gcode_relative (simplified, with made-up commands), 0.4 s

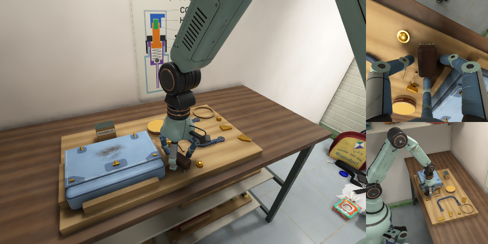R 384 92 57, -1 0 -100, 13 99 0, 57, tips 0 -37 146, 32 19 147, -31 18 146. Base. Camera 12 278 462, 73 -40 -56, -45 -89 4

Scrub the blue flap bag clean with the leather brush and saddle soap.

G91 G1 X0.0 Y0.0 Z0.0 A0.0 B0.0 C0.0 S43.8
M100 (thumb) 0.0 8.9 0.7
M100 (index) -7.5 -3.8 0.5
M100 (middle) 6.9 -4.1 0.7
